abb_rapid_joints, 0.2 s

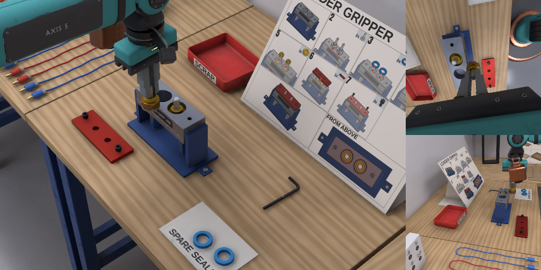R joints -7 -16 113 0 82 -87, 491 55 172, 0 0 -100, -100 -8 0, 10. Camera -18 -731 956, 45 56 -70, 77 -63 0
MoveAbsJ [-7.2,-15.8,113.4,0.2,82.2,-87.4], vmax, fine, tool0;
g_MoveTo 10.4;

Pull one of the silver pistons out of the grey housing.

MoveAbsJ [-4.8,-19.5,120.8,0.2,78.6,-94.7], vmax, fine, tool0;
g_MoveTo 0.4;
